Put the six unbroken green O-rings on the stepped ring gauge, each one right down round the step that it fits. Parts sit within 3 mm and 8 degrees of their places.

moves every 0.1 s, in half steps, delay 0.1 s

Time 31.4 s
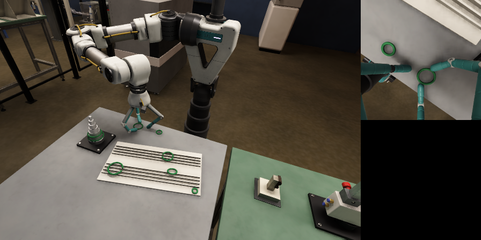C539 R470634394501600500401501515046t500471668i526514668m475515668e402559452

Rt500502499
R501502502
R501496502
R501492502
R503484501t500501500m502499499
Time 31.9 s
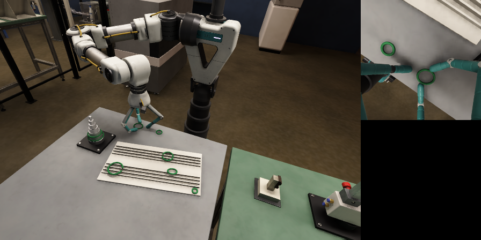C539 R470634394501600500401501515043t500473666i524514667m476514667e402559452

R503476501t500500501m501500500
R503464501i499500500
R503458501e496476502
R503468501
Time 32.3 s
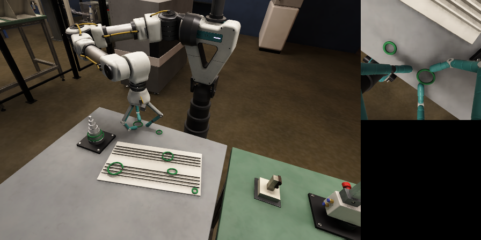C539 R470631394501600500401501515042t500473667i524514667m476514667e402558452

R503482501
Ri499500500
R503496501
Rm502499500
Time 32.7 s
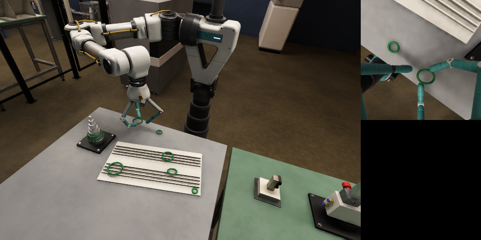C539 R470627394501600500401501515042t500473668i524514667m476514667e402555452

hold
R495488496i498500500
R482470487m501500500
R466446475
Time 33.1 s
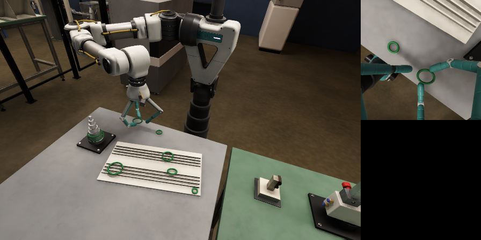C539 R469626394500600500401500515041t500473668i524514668m477513668e402555452

R453426466
R444410457
R438404456
R432408452
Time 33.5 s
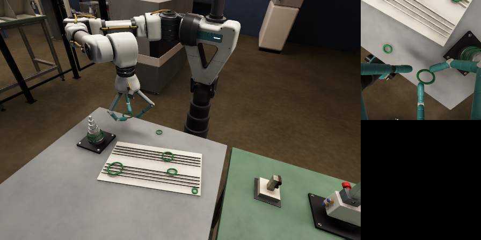C539 R460613388501600500401501515041t500473668i523514668m477513668e401551453

R425420449
R419440441
R413462438i500499500
R417484442
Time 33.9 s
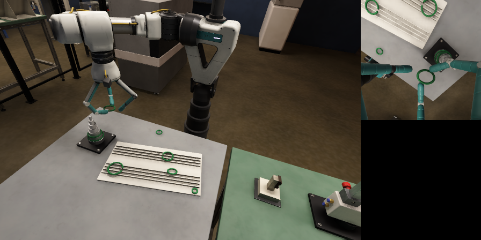C539 R447601378501600500401501515041t500473668i523514668m477513668e401545453

R432500452m500501500
R456506469
R478504484i499500499
R494500494
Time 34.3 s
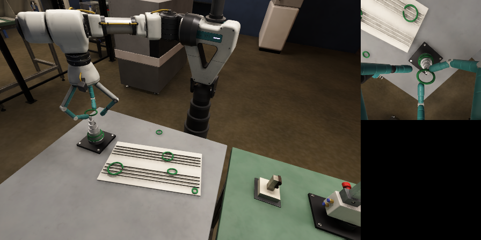C539 R436601370501600500401501515042t500473668i524513668m476514668e402545451

hold
Ri499501500
Rm501499500
R503502501501500502500
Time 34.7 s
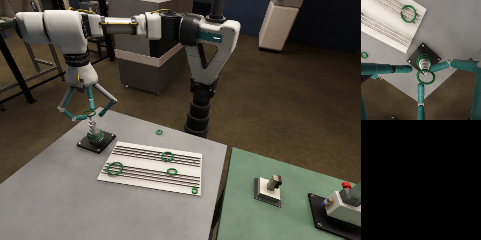C539 R435601369501600500401501515042t500473668i523513667m476514668e402545450

R502522499513500500500m501499499e505502484
R501546497523500497500
R501562497525500496500
R502566499521500498500
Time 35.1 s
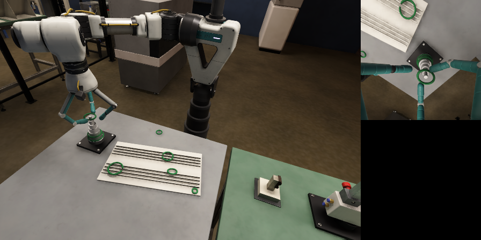C539 R435606370502600508401500515042t500473668i523514668m476513667e403545447

R502550499
R504534498
R503518496m501500500
R504512498i499499499
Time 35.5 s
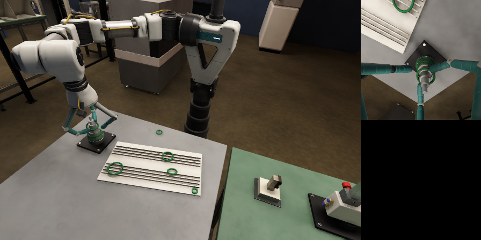C539 R435614370502599516401500515042t500473668i524514668m476513667e405549443

R503506501
R502504504
R504500507m502500500
R504500512498500501500
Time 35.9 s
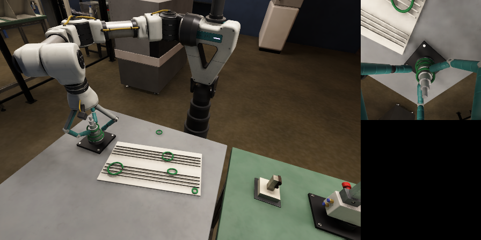C539 R435616370502599515401500515042t500473668i524513667m476513667e405550443

R503502510488498502500
R503502505475498504500m503500499
R504506503472500503500i497500500
R503508501479500502500
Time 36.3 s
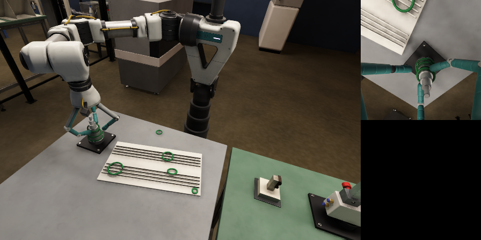C539 R435617370500600507401499514043t500473668i525513667m476514668e403550447

R504512498i496500499
R504510498
Ri495500499
hold
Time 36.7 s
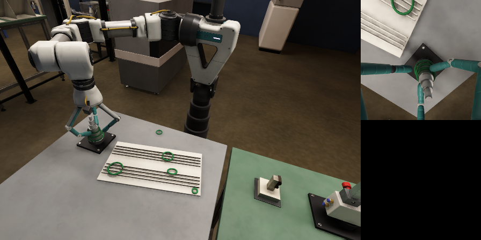C539 R435619369500600500401500515043t500473668i525514668m476514668e402551452

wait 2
Ri495499499m504499499
R501498502t500495504i499502503m500502503
R496498502i500502504m499502504
R491498505i501502504m499502504
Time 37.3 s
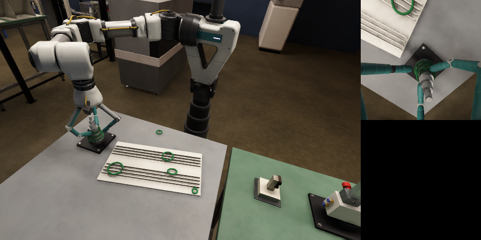C539 R435619369500600500401500515044t500472669i525514668m475514668e402551452

R484500504i501502503m499502503
R482486505i501502502m499501502
R488452504m499500500
R496418502i501499499
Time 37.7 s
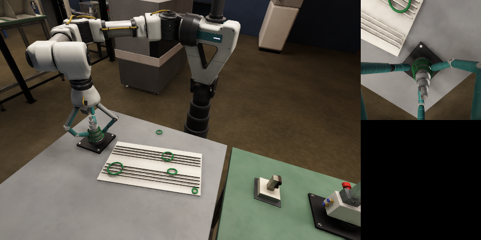C539 R432619370500600500401500514050t500468671i526517672m473516673e401551453

R503394501i501499499
R503400501i501499499
R504434503
R504470503
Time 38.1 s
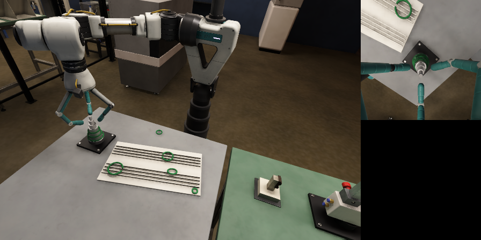C539 R432603370500600500401500515050t500468671i527516672m473516672e401546452

hold
hold
hold
R527498488499510498500t500501500
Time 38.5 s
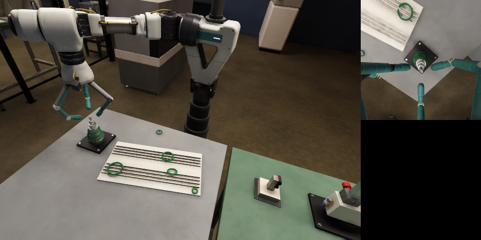C539 R432600370500600500401500515051t500468671i527516672m473516672e401544452

R557498475498522496500t500506497i493496497m507496497e512498467
R587498459499538494500t500502496i499499496m501499495e520498444
R603500450498548492500t500504498i495497498m505497498
R611508448495558491500t500512492i487492491m513492491
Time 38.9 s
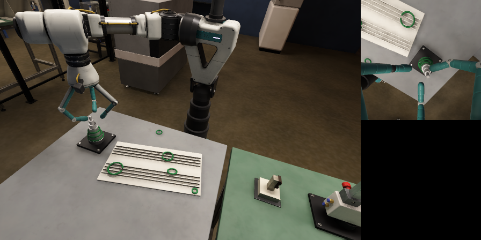C539 R439600366502600499403502525041t500472669i523513669m477514669e403544447

R612516447493564490500t500500499i501500499m499500499
R609524449493568490500
R606530453492570489500t500492504
R605534454490572489500i503502501
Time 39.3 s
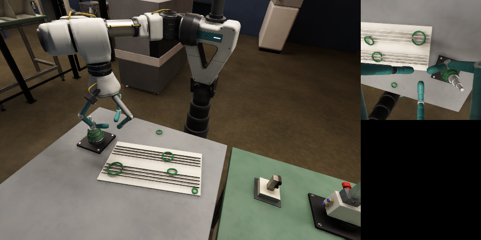C539 R458602357506600495419508558037t500474666i522512666m479512666e408546435

R605536454488572490500
R605536454487572493500
R607536455487570493500
R609536454486570496500
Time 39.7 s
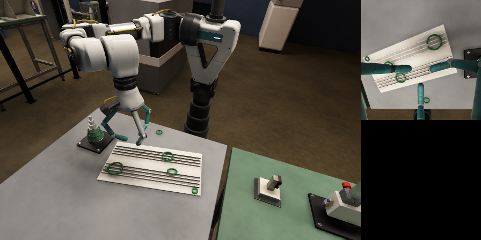C539 R476609348508599486451516586044t500472668i524514667m475514667e414550425

R611536453486568496500
R612540450487562498500e571512424
R605542454488556499500
R579546465491544500500
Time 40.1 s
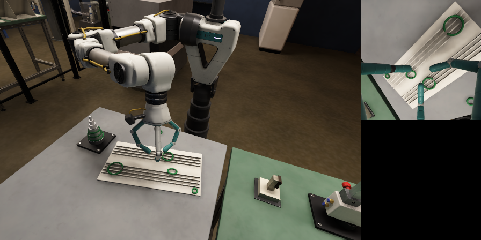C539 R495616339502597477489523597044t500472668i524514667m475514667e425553413

R549548481493532499500
R521534493496518500500
hold
hold
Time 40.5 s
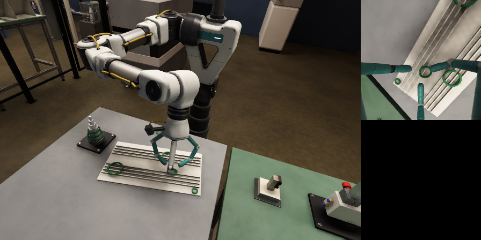C539 R504624334497596473510527596044t500472668i524514667m475514667e434556405

R503500501
R503500501
hold
hold
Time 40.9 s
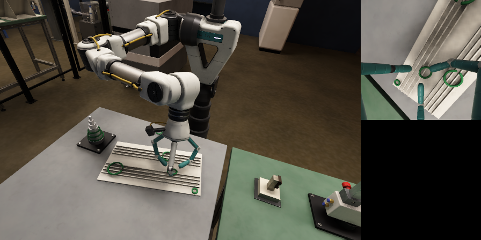C539 R505624334497596473511527596044t500472668i524514667m475514667e434556405

R503514496
R503530494500502500500
R503536494
R502528495
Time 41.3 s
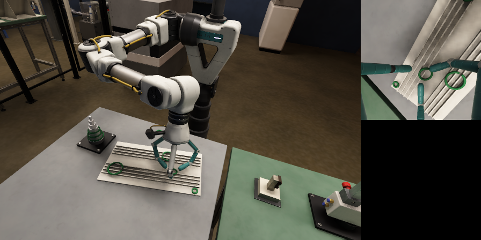C539 R505628333496596473511527596044t500472668i524514667m475514667e435557405

R501514497
hold
hold
Rt500505500i496498501m504498501
R502500499
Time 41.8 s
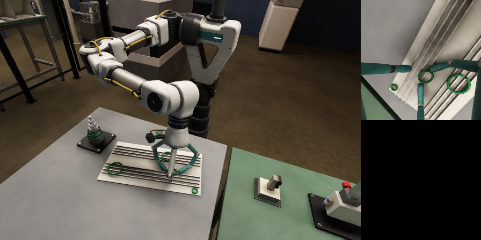C539 R505630333497596473512527595044t500472668i524514667m475514666e435559405

hold
Rt500500499i499500500m501500500
hold
R500500500t500502499i498499500m502499500
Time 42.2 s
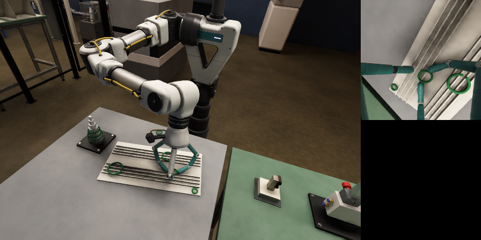C539 R505630333497596473512527595036t500476668i521512667m478512667e435559405

R501496502i498499500
R501490502
R503484501
R503476501t500499501i500500501m501500501
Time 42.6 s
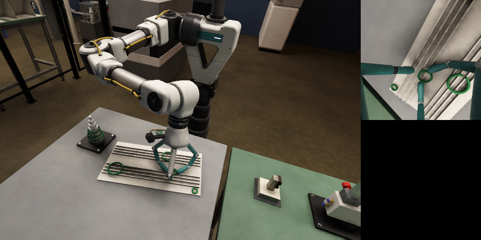C539 R505629333497596473512527595033t500478667i520512667m479512667e435559405

R503466501
R503458501
R503466501i499500500
hold
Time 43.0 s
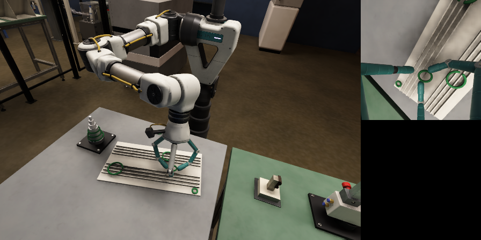C539 R505624333497596473512528595034t500477668i521512668m480512668e435557404

hold
hold
R477488512502500499500i499500500m501500499
R450476526504500500500
R419462538509500500500
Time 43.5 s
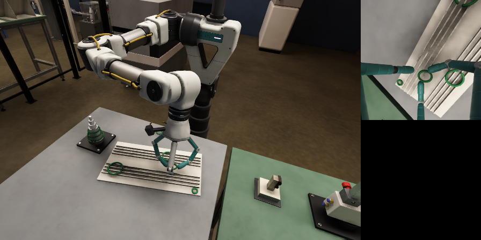C539 R504623333497596473512527596034t500477668i521512668m480512668e434556405

R401454548514500497500
R391450551519500497500
R386448554520500496500
R386448554521500498500i498500499m500499500
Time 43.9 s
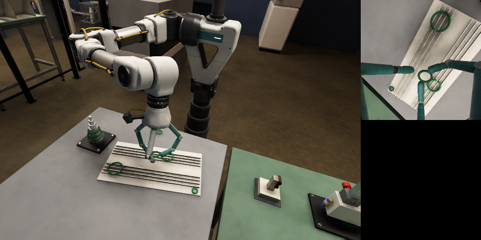C539 R488616341498598480512520597034t500477668i520512668m480512667e423552415

R386448554521500498500
R388448553522500500500
R388448553522500500500
R386452554522500500500
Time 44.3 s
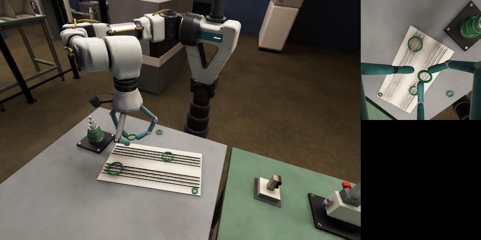C539 R467607350499600492512508599033t500477668i520512667m479511668e414548426

R384460554521500498500i500499500
R382474555521500498500m501501500
R385486556519500497500e472480558
R403496547515500499500e476474553
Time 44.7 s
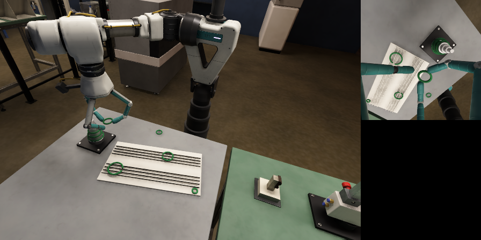C539 R447601360501600505512495599033t500477668i520511667m480511668e408545436

R427504537m501500499e481478542
R458506522505500502500
hold
Ri499501500
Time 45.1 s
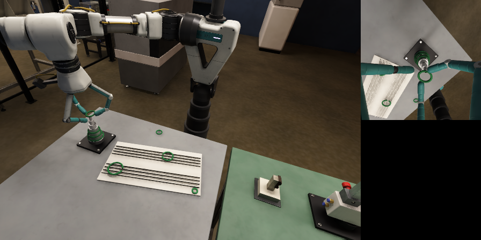C539 R432601368502599511512489599033t500477668i520511667m480512667e404542443

hold
hold
Rm501500500
hold
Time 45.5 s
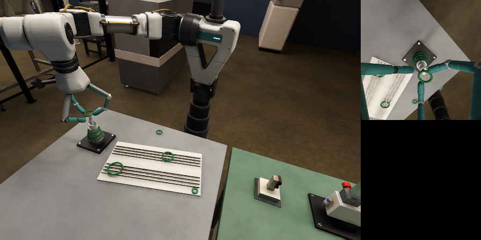C539 R431601368501599512512488599033t500477668i520512668m480512667e404541443

R503506501496500493500
R503520501489500483500
R501534502483500477500
R501542502483500477500i500500499
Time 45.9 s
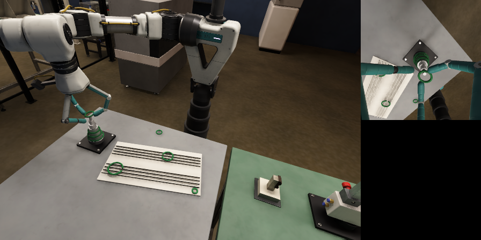C539 R432602368505599510512490599033t500477668i520512668m480512667e404543445

R498540501487500484500m500499501
R500532500
R500520500
R503512501i500499500
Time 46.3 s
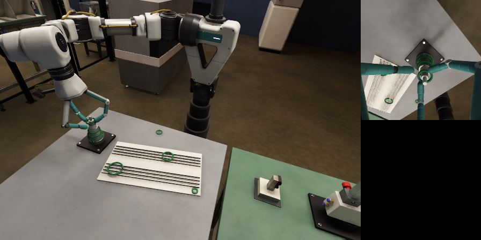C539 R432610367516599502511496599034t500477668i520512667m479511668e401548452

R501508502i499499500m502500499
R504506503
R505502502
R509500500i498500500m502500499
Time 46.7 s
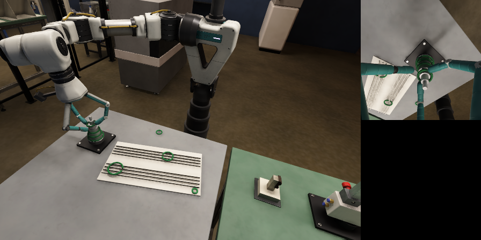C539 R432612367516599502511496599034t500477668i521511667m479511668e401549452

R509502500501500506500
R509504500504500520500
R507504501503500528500i497500500
R503508501501500524500m503500499
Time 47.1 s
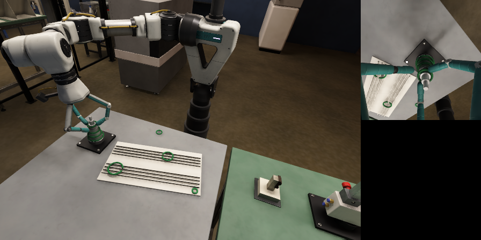C539 R432613367512599503511496599035t500477668i522512668m479512668e402549451

R500510500501500515500
R500510500i496500499
R501506502i495500498
hold
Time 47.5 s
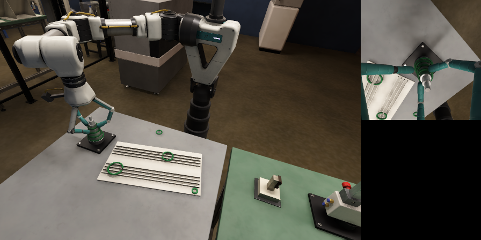C539 R432615367501600504511496599035t500477668i522512669m479512668e402548448

hold
Ri495500498m504500498
R503498501m505500498
hold
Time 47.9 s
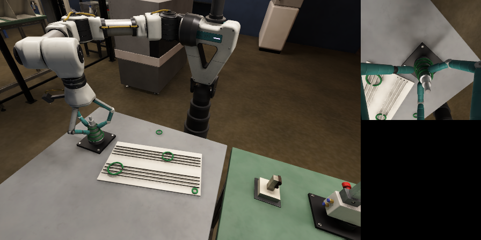C539 R431615367501600504512496599035t500477668i521512668m478512668e402548449

Rt500497500i497501498m503501498
R504498503t500494500i500503498m500503498
R506498506i501503498m499503498
R506496515i501503499m499503499
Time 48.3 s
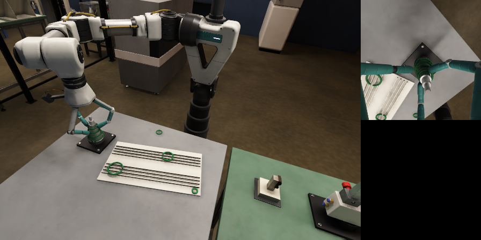C539 R431615367501600504512496599038t500474668i521513667m478513667e402548449

R506492520i502502500m498501501
R504472516i503500501
R503448510m498499501
R504424503m499499501
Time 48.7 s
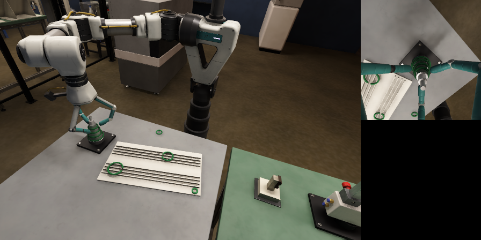C539 R432614370501600504512496599044t500471668i523515666m476515667e402547451

R504418503
R504436500i500500501
hold
R503488501
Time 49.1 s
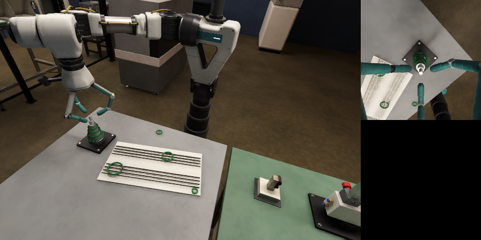C539 R432602370501600503512496599045t500471668i525515667m475514668e402543450

hold
hold
R531498508t500501500i500499500
R563498516498498501500t500506497i494496497m506496497
